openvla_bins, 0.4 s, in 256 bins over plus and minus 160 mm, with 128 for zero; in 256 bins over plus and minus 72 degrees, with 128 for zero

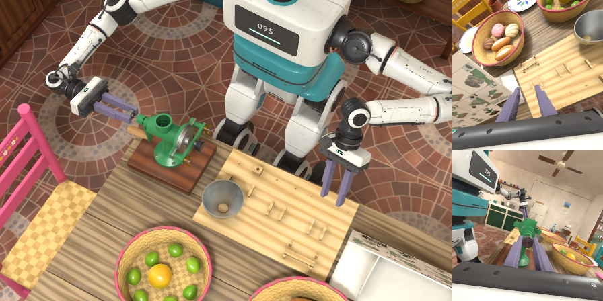R -280 -105 1781, 89 39 -24, -45 68 -58, 27. L 286 124 1637, -12 84 53, -69 -46 56, 41. Base. Camera 1664, -1 -49 -87

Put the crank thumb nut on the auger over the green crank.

129 129 129 128 128 128 0 128 128 128 128 128 128 81 128 128 128
